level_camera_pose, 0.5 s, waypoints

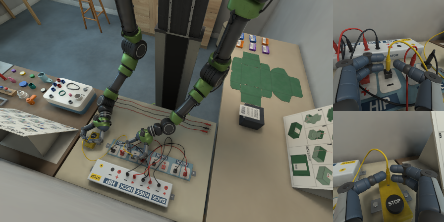R -357 752 267, -52 7 -85, -85 -4 52, 7, tips 0 -13 127, 12 11 130, -12 12 130. L -126 759 199, -52 15 -84, -84 8 53, 17, tips 0 18 130, 12 -16 130, -12 -16 130. Base. Camera 810, 5 85 52, 100 -6 0
R411688317448507415415496552007t500500500i500500500m500500500 L468690300448515416416508553017t500500500i500500500m500500500 B500500500

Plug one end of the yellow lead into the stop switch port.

R411688317448507415415496552018t500494501i500505500m500505500 L469690300449518416416509553017m500500501
